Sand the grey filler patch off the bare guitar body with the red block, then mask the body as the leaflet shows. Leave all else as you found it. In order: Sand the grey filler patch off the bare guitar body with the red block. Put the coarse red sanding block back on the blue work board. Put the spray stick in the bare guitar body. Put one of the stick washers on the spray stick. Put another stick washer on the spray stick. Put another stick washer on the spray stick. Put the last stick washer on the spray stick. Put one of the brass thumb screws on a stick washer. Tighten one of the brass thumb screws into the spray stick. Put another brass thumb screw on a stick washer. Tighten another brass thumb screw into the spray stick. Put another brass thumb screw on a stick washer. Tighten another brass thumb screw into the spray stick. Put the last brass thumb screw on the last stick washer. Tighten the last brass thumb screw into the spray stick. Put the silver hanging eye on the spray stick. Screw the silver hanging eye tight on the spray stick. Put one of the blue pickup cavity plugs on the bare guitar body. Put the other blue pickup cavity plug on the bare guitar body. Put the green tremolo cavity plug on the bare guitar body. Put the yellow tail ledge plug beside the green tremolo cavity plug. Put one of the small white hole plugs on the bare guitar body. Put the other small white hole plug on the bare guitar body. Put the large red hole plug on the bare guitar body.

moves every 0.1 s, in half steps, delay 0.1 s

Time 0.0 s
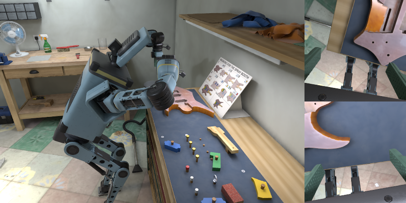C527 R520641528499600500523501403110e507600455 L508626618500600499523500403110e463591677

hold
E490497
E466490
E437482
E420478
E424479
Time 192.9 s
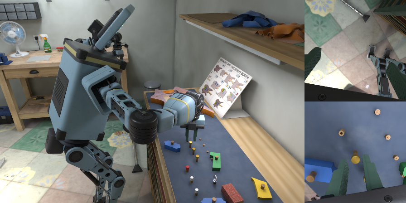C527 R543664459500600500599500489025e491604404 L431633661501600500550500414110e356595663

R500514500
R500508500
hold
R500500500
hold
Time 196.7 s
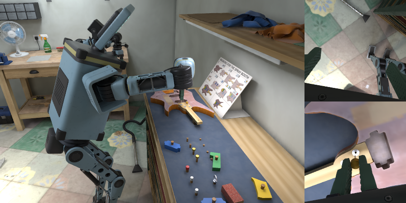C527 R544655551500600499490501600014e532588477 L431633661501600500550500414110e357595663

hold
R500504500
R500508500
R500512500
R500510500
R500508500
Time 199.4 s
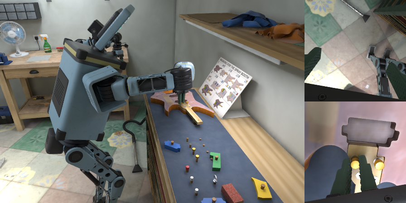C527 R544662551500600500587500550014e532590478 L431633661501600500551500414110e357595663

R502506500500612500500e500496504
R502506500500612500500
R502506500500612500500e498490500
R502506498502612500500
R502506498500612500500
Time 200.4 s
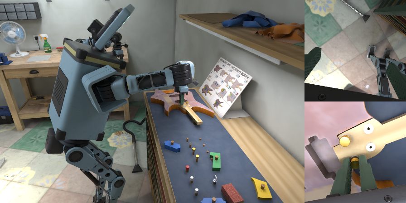C527 R544662551500600500502500400014e531586479 L431633661501600500551500414110e357595663

R500506498500612498500
R500506500500612498500e498490506
R500506500500612500500
R500506500502604500500e498490506
R502506500502566500500
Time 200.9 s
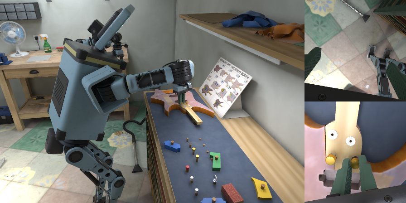C527 R544662551500600500415500447014e531583480 L431633660501600500550500414110e357595663

R502506500500524500500
hold
hold
R502504500500452500510
R500502500500404500505e502508496
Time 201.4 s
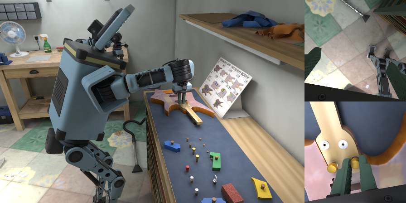C527 R544662551500600500403500474014e531582480 L431633660501600500550500414110e357595663

R500500500500386500500
R500498502500384500500
R500500500498384500500e502510498
R500500500500384500500
R500500500500384500500
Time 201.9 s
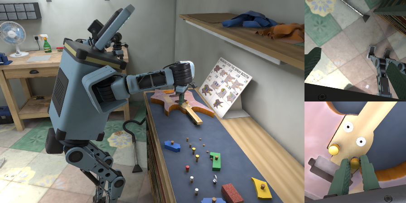C527 R544663551500600500469500405019e531585479 L431633661501600500551500414110e357595663

R500500500500384500500e502510500
R500500500498384500500
R500500500498384500500e500502500
R500502500500384500500
R500500500500384500500
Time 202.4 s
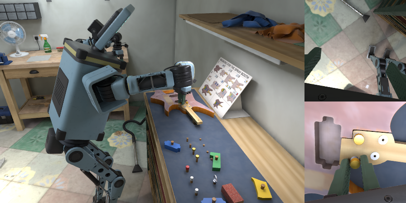C527 R544663551500600500569500428019e532587479 L431633661501600500551500414110e357595663

R500502498500384500500e502510498
R500500500500384500500
R500500500498384500500e500502500
R500500500498384500500
R500500500500384500500
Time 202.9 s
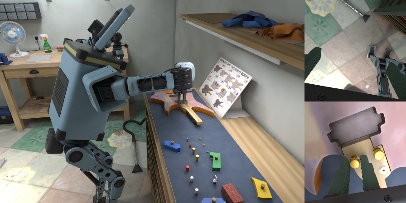C527 R544663551500600500596500527019e532589478 L431633661501600500551500414110e357595663

R500502500500384500500e500504496
R500500500500384500500
R500498502500384500500
R498502500498384500500e502510500
R500500500500384500500
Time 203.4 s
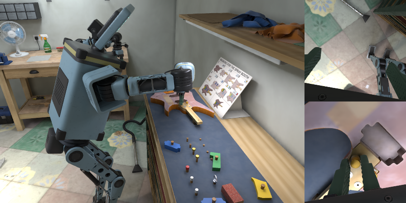C527 R544663551500600500521500598019e532592477 L431633661501600500551500414110e357595663

R500500500500384500500e500502498
R502498500500384500500
R500500500500384500500e500502500
R500502498500392500500
R500500500500432500500
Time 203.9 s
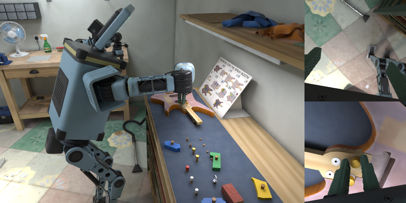C527 R544663551500600500424500565019e532593477 L431633661501600500551500414110e357595663

R500500500500476500500
hold
hold
R498500500500548500493e500496504
R498500500500596500500
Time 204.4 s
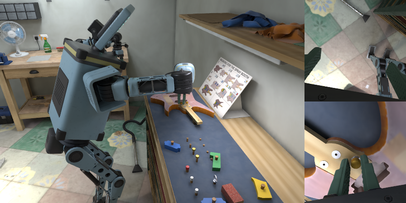C527 R544662551500600500408500539019e532593477 L431633661501600500551500414110e357595663

R500500500500614500500e500494504
R500500500500616500500
R500500500500618498496e498488500
R500500500500616498500
R500500500500616500500
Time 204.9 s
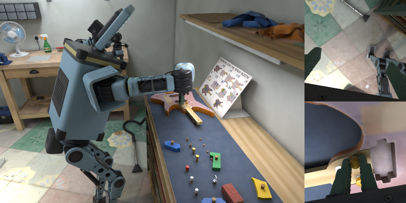C527 R544662551500600500472500596015e532592477 L431633661501600500551500414110e357595663

R500500500502616500500e500494500
R500500500502616500500
R500500500500616500500e498490500
R500500500500616500500
R500500498500616500500e498490500
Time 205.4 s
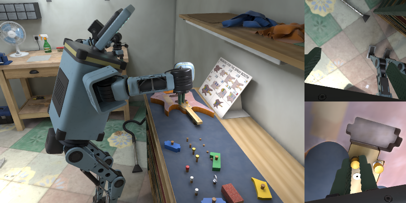C527 R544663551500600500572500570015e532590478 L431633661501600500551500414110e357595663

R500500498502616500500
R500500498502616500500e500494502
R500500498500616500500
R500500498500616500500e498488502
R500500498500616500500
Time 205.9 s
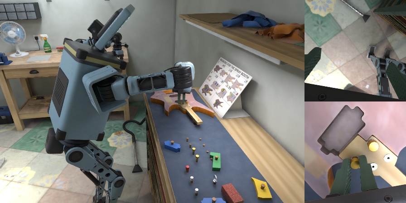C527 R544663551500600500592500460015e532588478 L431633661501600500551500414110e357595663

R500500500500618500500
R500500500502618500500e498488502
R500500500502616500500
R498500500500616500500
R498500500502616500500e498488506
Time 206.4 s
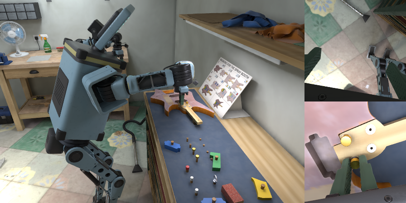C527 R544663551501600500507500400015e531586479 L431633661501600500550500414110e357595663

R498500500502616500500
R500500500502616500500e498490504
R500500500502616500500
R500500500502608500500e496484502
R500500500502568500500
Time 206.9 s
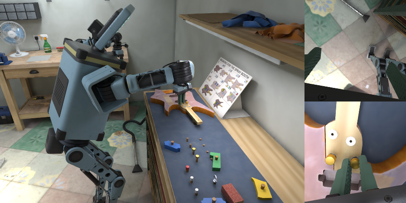C527 R544663551500600500415500447015e531583480 L431633661501600500551500414110e357595663

R500500500500524500500
R500500500500504500500
hold
R500500500500492500510
R500500500500452500504
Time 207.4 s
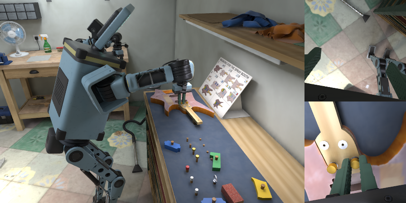C527 R544663551500600500403500475015e530582480 L431633661501600500551500414110e356595663

R500500500500408500500
R500500500498388500500e502508498
R500500500498384500500
R500500500498384500500
R500498500500384500500e502510496
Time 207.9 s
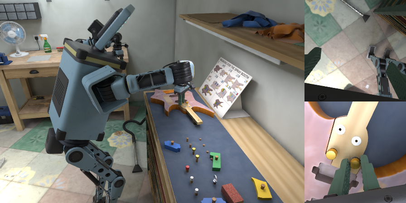C527 R544663551500600500449500414019e531584480 L431633661501600500550500414110e357595663

R500500500500384500500
R500500500498384500500e502510500
R500502500498384500500
R500500500500384500500e502508500
R500500500500384500500
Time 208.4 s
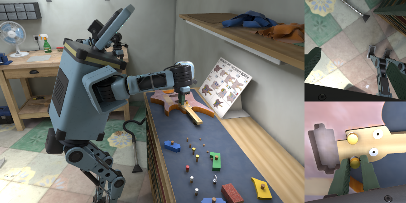C527 R544663551500600500542500409019e532587478 L431633661501600500550500414110e357595663

R500500500498384500500e500504498
R500500500498384500500
R500500500498384500500
R500502500498384500500e502508500
R500500500500382500500 Le502498500
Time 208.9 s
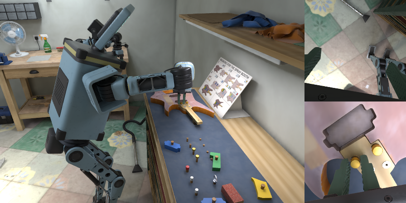C527 R544663551500600500600500506019e532590478 L431633661501600500551500414110e357595663

R500498500500382500500
R500498500500384500500
R498504498498384500500e502510500
R500500500500384500500
R500500502500384500500e500502500
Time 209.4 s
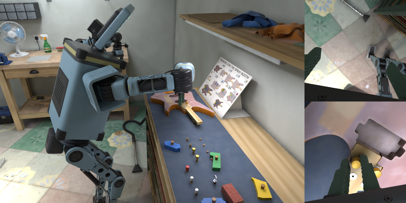C527 R544663551500600500541500591019e532591477 L431633661501600500550500414110e357595663

R500500500498384500500
R500500500498384500500
R500502500500384500500e500502496
R502500500500384500500
R500498500500392500500
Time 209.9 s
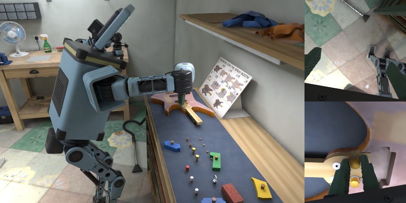C527 R544663551500600500448500585019e532593477 L431633661501600500551500414110e357595663

R500500500500432500500
R500500500500474500500
R500500500
hold
R500500500500510500493
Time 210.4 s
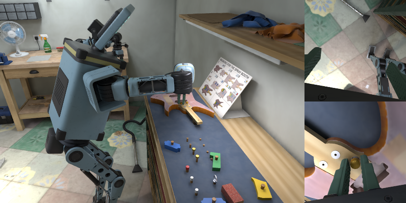C527 R544663551500600500407500538019e532594477 L431633661501600500551500414110e357595663

R500500500500548500500e500492502
R500500500500592500500
R500500500500612500500e500494502
R500500500500616500497
R500500500500616500497e498490498
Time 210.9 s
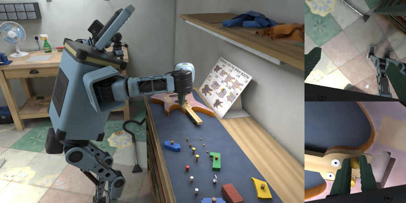C527 R544663551500600500442500582015e532593477 L431633661501600500550500414110e357595663

R502500500502616500500
R502500500500616500500
R502500500500618500500e500496504
R500500500500618498500
R500500498500616498500e498488500
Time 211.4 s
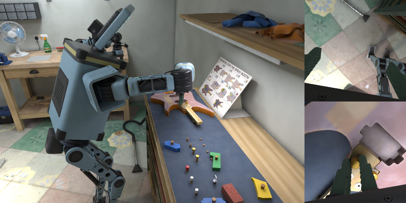C527 R544663551499600500535500594015e532591478 L431633661501600500551500414110e357595663

R500500498500616500500
R500500498500616500500e500494502
R500500498500616500500e500492502 Le500498500
R500500498500616500500
R500500498500616500500e498490502
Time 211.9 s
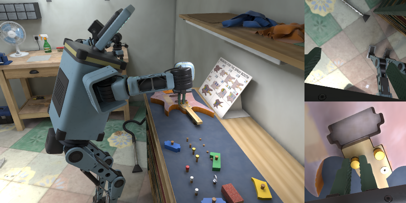C527 R544663551500600500599500513015e532589478 L431634661500600500551500414110e357595663

R500500498502616500500
R500500498500616500500e498488502
R500500498500616500500
R500500498500618500500e498488502
R500500498502618500500
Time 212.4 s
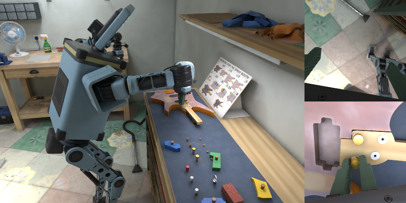C527 R544663551500600500549500413015e532587479 L431633661501600500550500414110e356594663

R500500500502616500500e498488504
R500500500500616500500
R500500500500616500500
R500500500500616500500e498490506
R500500500502616500500
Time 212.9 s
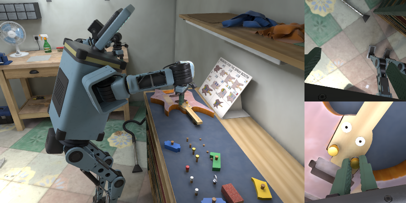C527 R544663551500600500455500411015e531585479 L431633660501600500550500414110e356595663

R500500500502608500500e496484502
R500500500500568500500
R500500500500526500500
hold
hold
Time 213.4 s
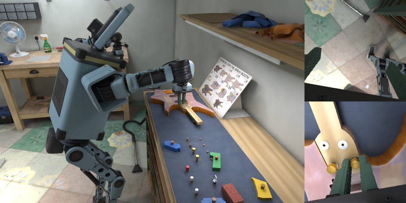C527 R544663551500600500403500475015e531582480 L431633661501600500550500414110e356594663

R500500500498450500510
R500500500498402500505
R500500500500386500500e502508494
R500500500500384500500
R500500500500384500500
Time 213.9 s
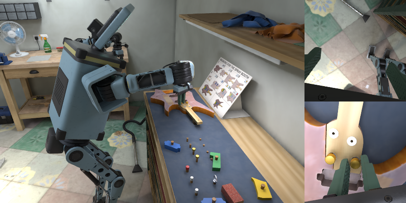C527 R544663551500600500432500427020e531584480 L431633661501600500550500414110e356594663

R500498500500384500500e502508496
R500502500498384500500
R500500500498384500500
R500498500498384500500e502510500
R500500500500384500500
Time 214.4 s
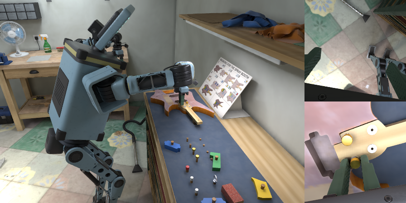C527 R544663551500600500522500402020e532587479 L431633661501600500550500414110e356595663

R500500500500384500500e500502496
R500502498498384500500
R500500500498382500500
R500502500498384502500e502510502
R500498502500384500500
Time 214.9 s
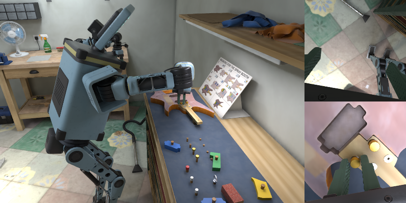C527 R544663551500600500599500485020e532589478 L431633661501600500550500414110e356595663

R500500500500384500500e500504498
R500500500498384500500
R500500500498384500500
R500502500500384500500e500504496
R500500500500384500500
